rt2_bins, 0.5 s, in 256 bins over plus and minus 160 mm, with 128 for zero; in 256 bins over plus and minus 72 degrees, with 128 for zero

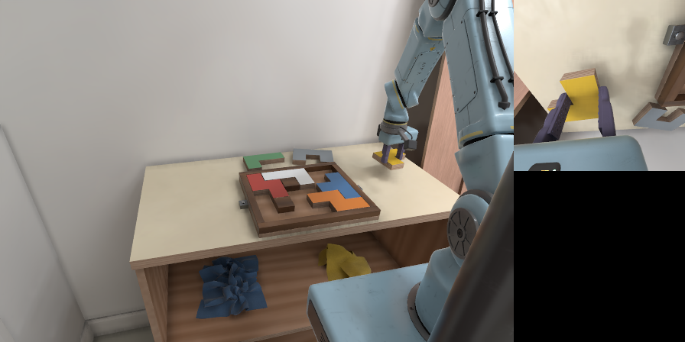R 547 -168 67, 0 0 -100, -13 99 0, 43. Base. Camera -167 384 486, 85 -19 -49, -22 -98 0

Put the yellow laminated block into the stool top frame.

0 128 208 140 128 128 123 150 128 128 128
